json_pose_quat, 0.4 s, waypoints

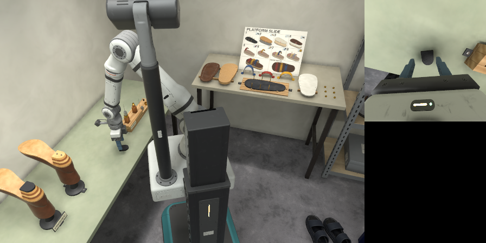R 266 365 48, 0 1 -100, 100 -9 0, 56. Base. Camera -762 141 1037, 75 -8 -66, -15 -99 -5
{"arm": {"position": [0.266, 0.365, 0.048], "rotation": [0.002, -0.739, -0.674, -0.002], "gripper": 0.056}, "base": [0.000, 0.000, 0.000]}

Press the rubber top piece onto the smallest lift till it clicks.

{"arm": {"position": [0.272, 0.358, 0.028], "rotation": [-0.001, -0.734, -0.679, -0.003]}}
